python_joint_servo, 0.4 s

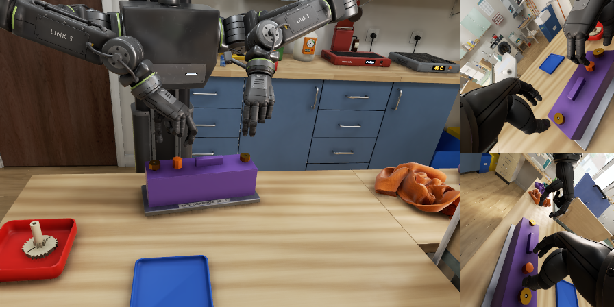R joints 116 44 -118 120 97 -37 7, 448 -58 150, 0 -1 -100, 41 91 -1, 47, tips 12 8 105, 20 68 106, 5 68 105, -8 33 55, -18 33 50. L joints 126 46 -122 127 72 -52 66, 471 108 177, 0 0 -100, -92 39 0, 35, tips 13 -16 104, 20 -63 105, 5 -64 105, -9 -34 56, -18 -32 50. Torso joints 713. Base. Camera 1121 -180 481, -83 32 -47, 32 94 7
right.servo_j([2.028, 0.767, -2.054, 2.097, 1.696, -0.642, 0.122])
right.gripper.move(0.047)
right.move_thumb(0.012, 0.008, 0.105)
right.move_index(0.020, 0.068, 0.106)
right.move_middle(0.005, 0.068, 0.105)
right.move_ring(-0.008, 0.033, 0.055)
right.move_little(-0.018, 0.033, 0.050)
left.servo_j([2.192, 0.804, -2.124, 2.217, 1.250, -0.903, 1.155])
left.gripper.move(0.035)
left.move_thumb(0.013, -0.016, 0.104)
left.move_index(0.020, -0.063, 0.105)
left.move_middle(0.005, -0.064, 0.105)
left.move_ring(-0.009, -0.034, 0.056)
left.move_little(-0.018, -0.032, 0.050)
torso.move(0.713)
base.move(0.000, 0.000, 0.000)

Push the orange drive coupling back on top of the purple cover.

right.servo_j([2.152, 1.021, -2.063, 2.318, 1.746, -0.748, 0.079])
right.gripper.move(0.045)
right.move_thumb(0.012, 0.010, 0.105)
right.move_ring(-0.008, 0.034, 0.055)
right.move_little(-0.018, 0.033, 0.049)
left.servo_j([2.188, 0.802, -2.126, 2.212, 1.248, -0.900, 1.153])
left.move_little(-0.018, -0.032, 0.049)
